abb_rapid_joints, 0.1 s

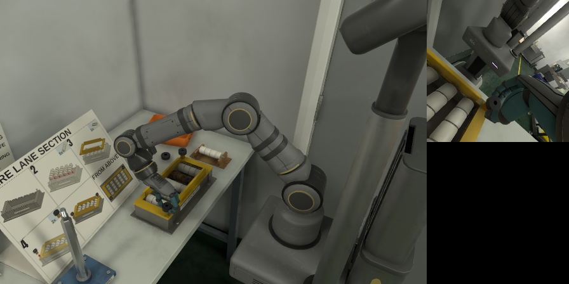R joints -8 38 17 81 5 95 -154, 400 151 852, 0 0 -100, -100 5 0, 27, tips 12 18 105, 20 58 106, 5 58 105. Torso joints 448. Base. Camera -45 705 1582, 39 -72 -58, -87 -49 3
MoveAbsJ [-7.6,38.0,16.8,81.3,5.4,95.5,-154.3], vmax, fine, tool0;
g_MoveTo 27.3;
Set_thumb [12.5,18.4,104.5];
Set_index [20.3,58.3,105.7];
Set_middle [5.4,58.2,104.7];
Set_torso [447.8];
Set_base [0.0,0.0,0.0];

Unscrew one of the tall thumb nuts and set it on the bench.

MoveAbsJ [-3.4,33.6,14.7,87.8,16.7,87.3,-140.6], vmax, fine, tool0;
g_MoveTo 36.1;
Set_thumb [12.5,13.9,104.5];
Set_index [20.2,63.6,105.7];
Set_middle [5.4,62.6,104.7];
